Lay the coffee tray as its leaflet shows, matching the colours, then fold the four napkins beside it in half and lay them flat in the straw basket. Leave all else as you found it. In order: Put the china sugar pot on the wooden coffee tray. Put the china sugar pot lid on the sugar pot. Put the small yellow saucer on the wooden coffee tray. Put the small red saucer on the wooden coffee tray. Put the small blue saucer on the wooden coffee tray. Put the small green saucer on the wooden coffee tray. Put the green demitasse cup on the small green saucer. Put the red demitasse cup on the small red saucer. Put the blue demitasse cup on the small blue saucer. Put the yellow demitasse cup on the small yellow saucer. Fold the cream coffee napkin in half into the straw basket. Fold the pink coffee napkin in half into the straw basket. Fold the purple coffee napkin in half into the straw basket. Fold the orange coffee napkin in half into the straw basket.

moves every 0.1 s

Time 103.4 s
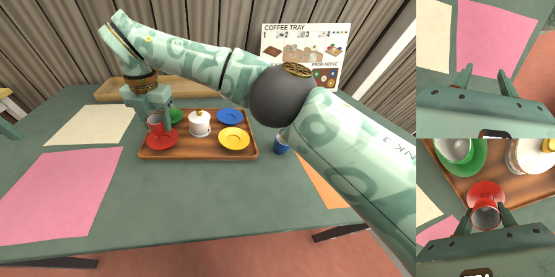C546 R467571327500600500598500480053e532529297 L402557292500600500510500400056e370528233 E494546

R500504500
R501508499
R501511499
R501512500
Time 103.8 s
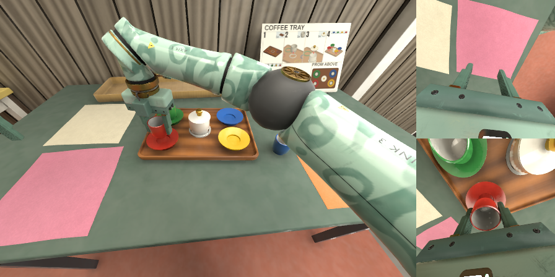C546 R467574327500600500598500480053e532531297 L402557292500600500510500400056e370528233 E494546

R501511500
R501510499
R501508499
R500506499
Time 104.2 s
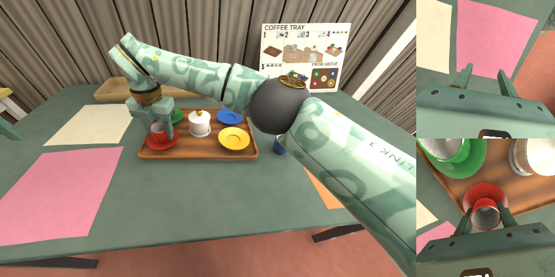C546 R467579328500600500598500480053e533534298 L402557292500600500510500400056e370528233 E494546

hold
hold
hold
R500499500500500500526
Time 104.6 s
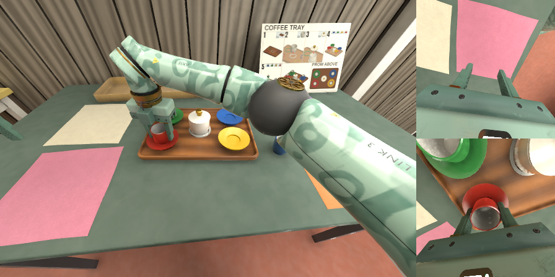C546 R467580328500600500598500480053e533534298 L402557292500600500510500400056e370528233 E494546

hold
hold
hold
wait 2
R501488499
